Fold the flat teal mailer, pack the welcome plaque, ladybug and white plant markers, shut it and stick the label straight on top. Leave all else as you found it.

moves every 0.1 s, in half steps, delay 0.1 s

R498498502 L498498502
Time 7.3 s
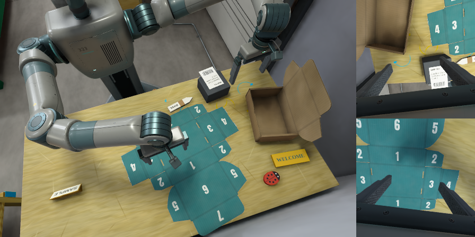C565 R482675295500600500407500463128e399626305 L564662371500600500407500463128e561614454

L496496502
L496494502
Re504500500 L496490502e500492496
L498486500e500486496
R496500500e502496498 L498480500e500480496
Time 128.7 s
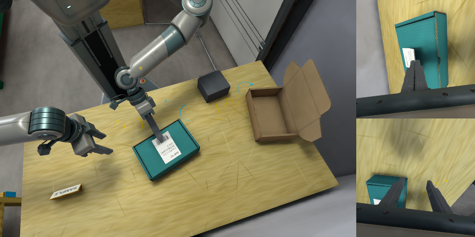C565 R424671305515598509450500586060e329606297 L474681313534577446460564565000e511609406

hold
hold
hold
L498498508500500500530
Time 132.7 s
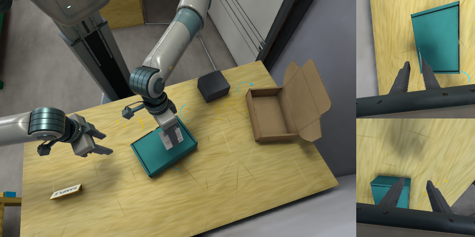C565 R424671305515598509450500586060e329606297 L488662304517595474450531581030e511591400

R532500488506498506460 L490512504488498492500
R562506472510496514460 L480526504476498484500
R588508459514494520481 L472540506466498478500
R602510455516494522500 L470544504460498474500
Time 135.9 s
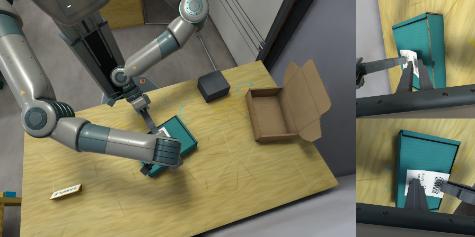C565 R480689304490595528448471580000e405614308 L469684320539570441462571559013e509615407

L513454620e558484552
L533450618e568472560
L536460586
L524476550
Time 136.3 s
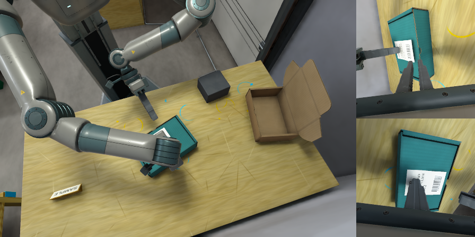C565 R480689304490595528448471580000e405614308 L469679337539570440462571559013e516614414

hold
hold
hold
hold
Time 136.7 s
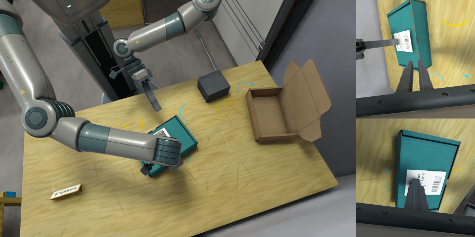C565 R480689304490595528448471580000e405614308 L472676343539570441462571559013e521612418

hold
hold
L500500500
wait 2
R496490506 L510492512500500500540
R492474510498500498500 L520484526500500500540
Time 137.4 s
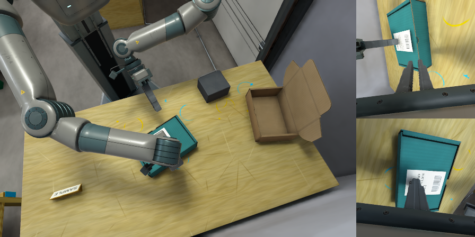C565 R480689304490595528448471580000e406614308 L472676343539570441462571559013e520612418

R480474528490500494500 L528476536500500500538
R468480548480498490500 L528474538
R462500556478498490500 L528474540
R470524544 L530474540
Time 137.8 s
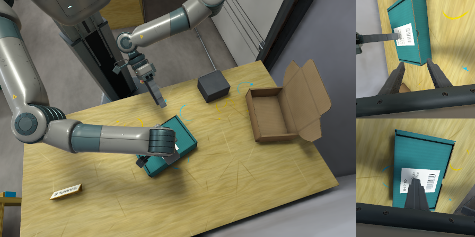C565 R477686308493597522446478581000e399614305 L476673348539571441461571559059e524610422

R484536524494500496500 L528478536
R496530510 L520486524
R498508506
R496484506
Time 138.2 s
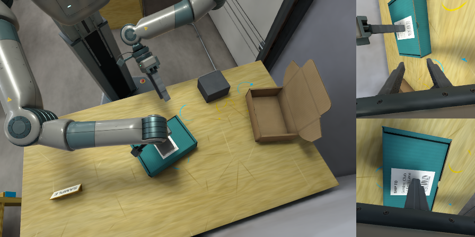C565 R475690312495598517446483582000e393617304 L480670353539571441462571559059e529607427

R490474520496500498500
R478476542486500494500 L500498502
R472494554480500490500
R474522546
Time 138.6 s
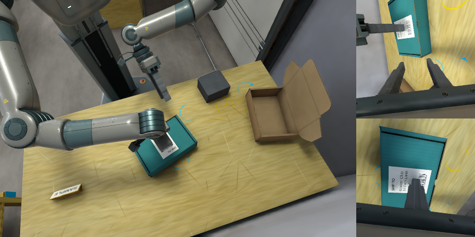C565 R473687315497599513445487583000e391617303 L480670353539571441462571559059e529607427

R486534526
R496530508
R500508502
R500484502
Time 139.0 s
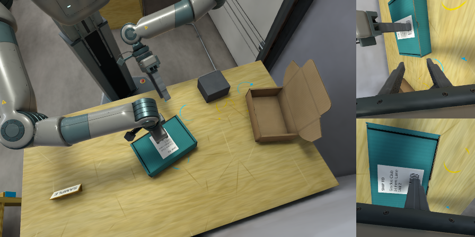C565 R471690319500600508445493583000e387619302 L480670353539571441462571559059e529607428

R496458500500500500500
R490426494
R474406484
R452402470
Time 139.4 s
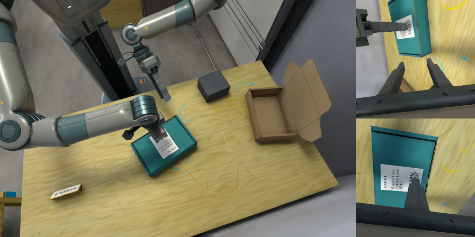C565 R470684319499600508445493583000e387617301 L480670353539571441461571559059e529607428

R432406458
R420412448
R426426454
R450450470
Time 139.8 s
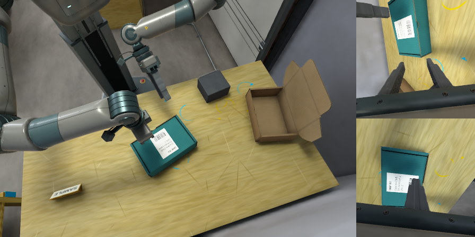C565 R460670312500600507445494583000e378609296 L480670353539571441462571559059e529607427

hold
hold
hold
R500498502
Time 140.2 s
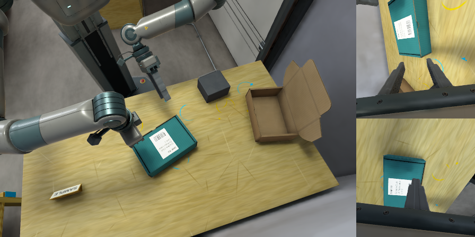C565 R456665309500600508445493583000e372606294 L480670353539571441462571559059e529607428

hold
hold
L498498504
R500498504
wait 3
R458482504500500500540
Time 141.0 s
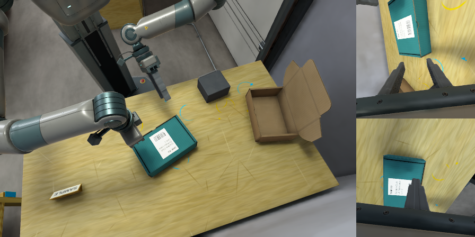C565 R456665309499600508445493583000e372606294 L480670353539571441462571559059e529607427

R424470506500500500540
R420470504500500500540
R446480504500500500520
hold
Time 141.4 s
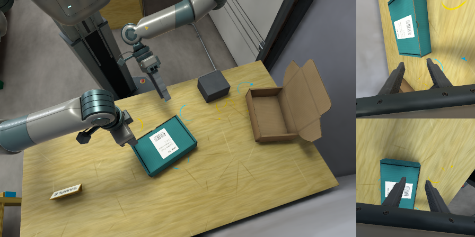C565 R448662310500600508445494583052e364604293 L480670353539571441462571559059e529607427

hold
hold
hold
hold
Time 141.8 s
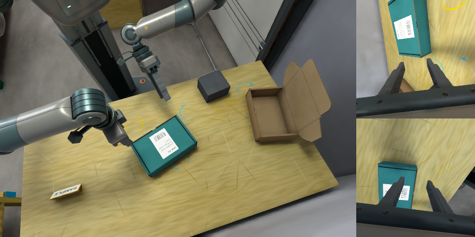C565 R445661310500600508445493583060e362604292 L480670353539571441462571559059e529607428

hold
hold
hold
hold
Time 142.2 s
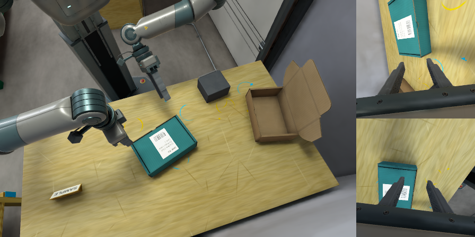C565 R445661310499600508445493583060e361604292 L480670353539571441462571559059e529607427

hold
hold
hold
hold
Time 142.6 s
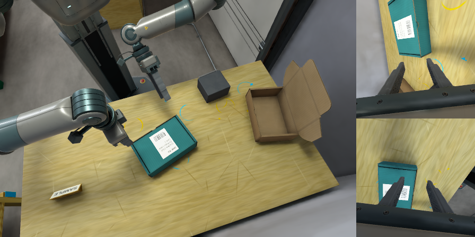C565 R445661310499600508445493583060e362604292 L480670353539571441462571559059e529607427

hold
hold
hold
hold
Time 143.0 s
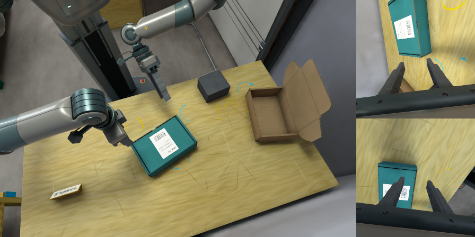C565 R445661310499600508445493583060e362604292 L480670353539571441462571559059e529607427

done
